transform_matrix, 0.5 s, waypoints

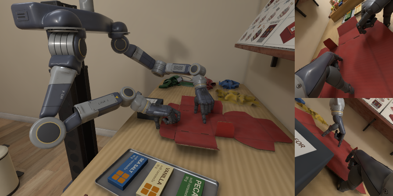R 440 -71 13, 41 9 -91, 88 22 42, 31, tips 16 15 107, 16 78 107, 6 44 74, -10 40 66, -21 39 60. L 566 63 16, 1 -1 -100, -39 92 -1, 67, tips 14 9 124, 15 -102 125, 6 -44 74, -10 -40 66, -21 -39 59. Base. Camera 525 -714 378, -27 90 -34, 96 28 -1
right matrix: -0.238 0.883 0.405 0.440 0.971 0.219 0.094 -0.071 -0.006 0.416 -0.909 0.013; gripper: 0.031; thumb: 0.016 0.015 0.107; index: 0.016 0.078 0.107; middle: 0.006 0.044 0.074; ring: -0.010 0.040 0.066; little: -0.021 0.039 0.060
left matrix: -0.923 -0.386 0.006 0.566 -0.386 0.923 -0.006 0.063 -0.003 -0.008 -1.000 0.016; gripper: 0.067; thumb: 0.014 0.009 0.124; index: 0.015 -0.102 0.125; middle: 0.006 -0.044 0.074; ring: -0.010 -0.040 0.066; little: -0.021 -0.039 0.059
base: 0.000 0.000 0.000

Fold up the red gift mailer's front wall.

right matrix: -0.237 0.901 0.363 0.440 0.972 0.220 0.088 -0.060 0.000 0.373 -0.928 0.025; index: 0.016 0.079 0.108
left matrix: -0.923 -0.385 0.003 0.565 -0.385 0.923 -0.003 0.063 -0.002 -0.004 -1.000 -0.002; gripper: 0.066; thumb: 0.015 0.008 0.124; index: 0.015 -0.101 0.125
